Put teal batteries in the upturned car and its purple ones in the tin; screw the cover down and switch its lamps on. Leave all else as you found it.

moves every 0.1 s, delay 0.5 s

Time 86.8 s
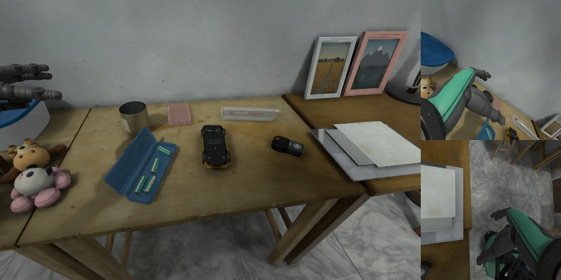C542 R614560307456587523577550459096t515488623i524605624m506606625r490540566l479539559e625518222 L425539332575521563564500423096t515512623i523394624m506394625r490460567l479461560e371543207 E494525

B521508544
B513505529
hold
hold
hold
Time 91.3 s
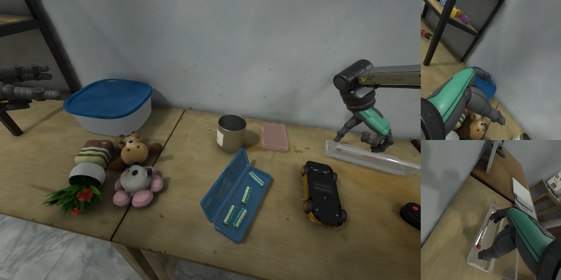C542 R613592352500600500591500460084t515497625i524597625m506596625r490540566l479539559e592514282 L425540332575521563564500423096t515512623i523394624m506394625r490460567l479461560e371543207 E494525

R500501500
hold
hold
hold
R500501500
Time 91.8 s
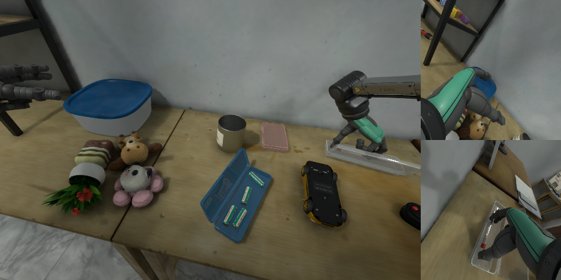C542 R613598351500600500591500460084t515497625i524597625m506596625r490540566l479539559e592517283 L425540332575521563564500423096t515512623i523394624m506394625r490460567l479461560e371543207 E494525

hold
R500501500
hold
hold
R501500499t500504500i500495500m500495500
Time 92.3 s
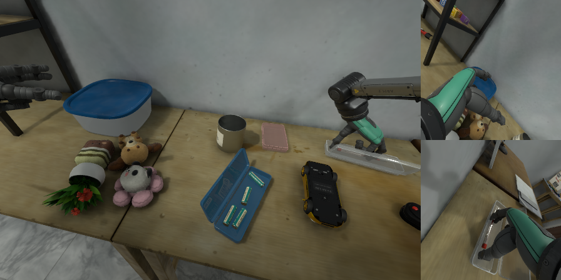C542 R613598352500600500591500460084t515497625i524597625m506596625r490540566l479539559e592517283 L425540332575521563564500423096t515512623i523394624m506394625r490460567l479461560e371543207 E494525

hold
R501499499t500504500i500495500m500495500
Rt500504500i500495500m500495500
Rt500504500i500495500m500495500
Rt500504500i500495500m500495500
Rt500504500i500495500m500495500
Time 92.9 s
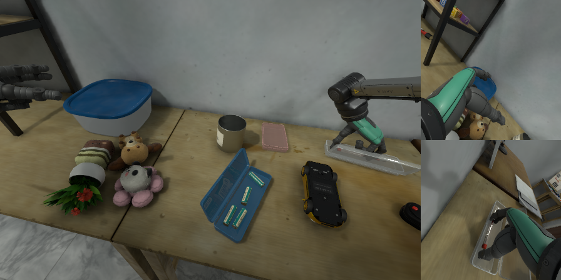C542 R614598351500600500591500460079t515500625i524594625m506594625r490540566l479539559e592517283 L425540332575521563564500423096t515512623i523394624m506394625r490460567l479461560e371543207 E494525

Rt500504500i500495500m500495500
Rt500504500i500495500m500495500
Rt499500500i500499500m501500500
Rt500504500i500499500m500499500r500501498l500500499
Rt500505500r500500497l500500498
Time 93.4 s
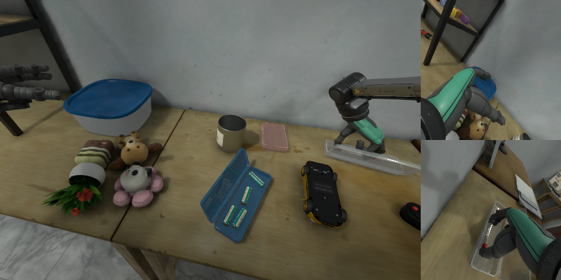C542 R614598351500600500591500460066t515505625i524586625m506586625r490540566l479539559e592517283 L425540332575521563564500423096t515512623i523394624m506394625r490460567l479461560e371543207 E494525

Rr500500497l500500497
R500500500i499498500m500498500r500500497
Ri499497500l500501498
Rr500501498
hold
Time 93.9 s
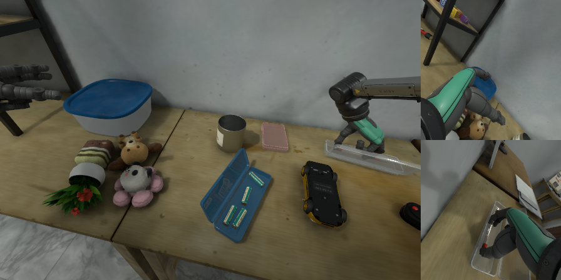C542 R614598351500600500591500460063t515506624i524584625m506584625r490540565l479539559e592517283 L425540332575521563564500423096t515512623i523394624m506394625r490460567l479461560e371543207 E494525

hold
R500492500
R500484500
R500478500
R500478499
R500479499
R501481499
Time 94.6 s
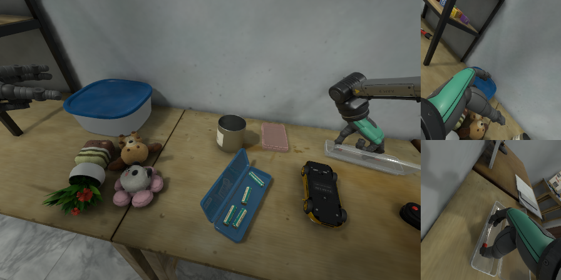C542 R614598351500600500591500460062t515507624i524583625m506584625r490541561l479540555e592517283 L425540332575521563564500423096t515512623i523394624m506394625r490460567l479461560e371543207 E494525

R501487499
R500494500
hold
hold
hold
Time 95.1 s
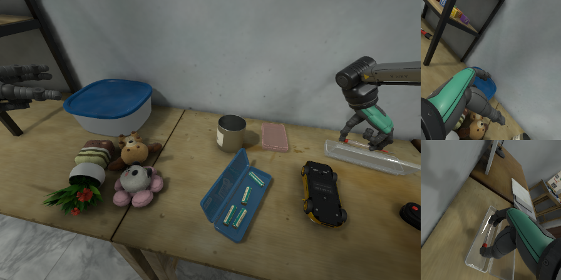C542 R614588351500600500591500460062t515507624i524583625m506584625r490541561l479540555e593512281 L425540332575521563564500423096t515512623i523394624m506394625r490460567l479461560e371543207 E494525

R500477496502500505500e512491488
R500456490505500511500e524481475
R500446479509500518500e539478456
R498453469512500524500e548489445
R497458464513500529500e552505436
R493462464514500530500e547521438
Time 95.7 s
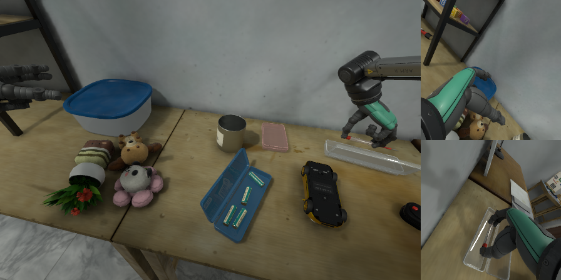C542 R614586351500600500591500460062t515507624i524583625m506584625r490541561l479540555e593511280 L425540332575521563564500423096t515512623i523394624m506394625r490460567l479461560e371543207 E494525

R481469472513500530500e535529451
R467476482512500528500e523530467
R455484495510501525500e512521483
R448491505509501521500e505512494
R445495510508501519500
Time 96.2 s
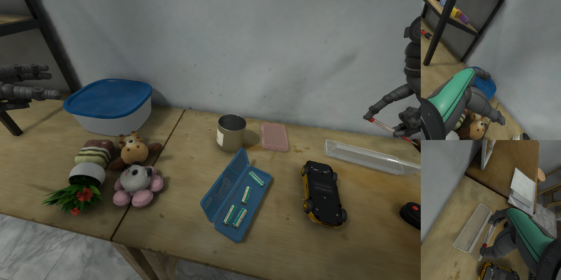C542 R612563341468593516586535463062t515507624i524583625m506584625r490541561l479540555e612505258 L425539332575521563564500423096t515512623i523394624m506394625r490460567l479461560e371543207 E494525

R445495510508501519500
R445495510508501520500
R445496510508501520500t501505500i500498500
R444496510508501519500
R444497510508501519500
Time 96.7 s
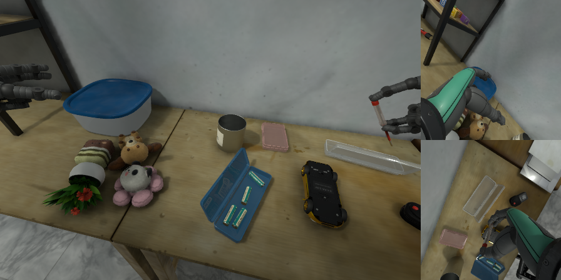C542 R593551335433566534560575474062t515507624i523583625m506584625r490541561l479540555e622516242 L425539332575521563564500423096t515512623i523394624m506394625r490460567l479461560e371543207 E494525

R444496510508501519500
R444497510508501519500
R443497508508503517500
R443498506507506514500
R442499501504510509500e487482517
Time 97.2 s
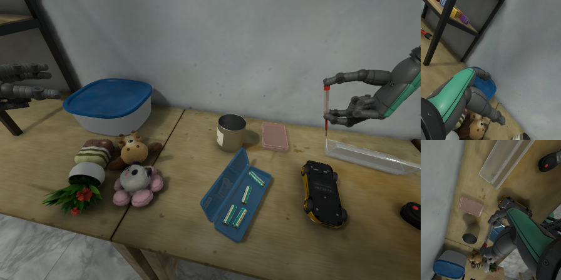C542 R565548341417536543533593485062t516507624i524584625m506584625r490541561l479540555e622517244 L425539332575521563564500423096t515512623i523394624m506394625r490460567l479461560e371543207 E494525

R442500497502513504500
R446500494501514502500
R452500493501514501500
R460500494500513500500e436425506
R468500495500510500500e435438501
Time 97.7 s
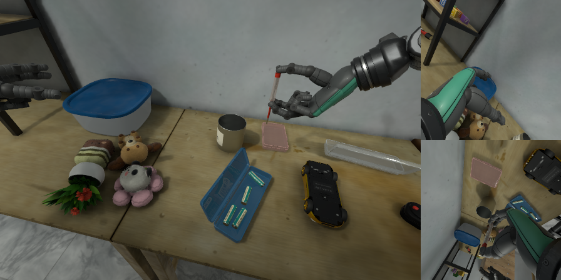C542 R536544346413505550504600498062t516507624i524584625m506584625r490541561l479540555e619513249 L425539332575521563564500423096t515512623i523394624m506394625r490460567l479461560e371543207 E494525

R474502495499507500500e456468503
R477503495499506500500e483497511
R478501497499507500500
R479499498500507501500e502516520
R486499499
